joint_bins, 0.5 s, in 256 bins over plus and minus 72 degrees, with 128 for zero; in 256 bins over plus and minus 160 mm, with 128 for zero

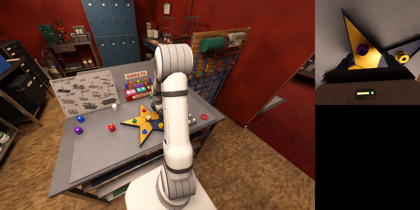R joints 17 24 117 0 39 76, 498 -130 923, 0 0 -100, -100 5 0, 94. Torso joints 492. Base. Camera -2 113 1529, 66 -32 -68, -44 -90 0

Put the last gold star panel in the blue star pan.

133 129 120 128 135 120 217 128 128 128 128
